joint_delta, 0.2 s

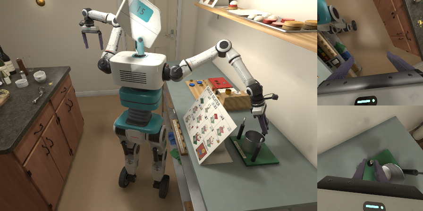R joints 142 51 81 94 82 35 -48, -58 -797 120, -14 -45 -88, -95 30 0, 32. L joints 138 -9 93 86 43 97 101, 329 501 384, 0 0 -100, 0 100 0, 128. Torso joints 397. Base. Camera -989 -422 835, 79 23 -56, 27 -96 -1

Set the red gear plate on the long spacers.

R486462456497457562550500 B500500500
